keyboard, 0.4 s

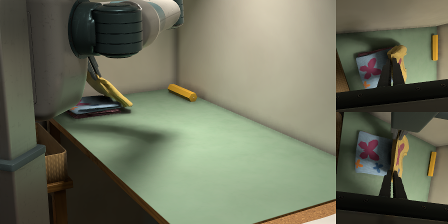R -257 400 1778, 26 86 44, 78 -46 43, 6. L -315 399 1882, 37 89 27, 78 -45 43, 5. Base. Camera 1332, 0 29 96, 100 0 0

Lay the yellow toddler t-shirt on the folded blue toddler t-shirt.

R> a11 f10 s7 i1 l2 x3 L> a11 f10 s6 i1 l2 x2
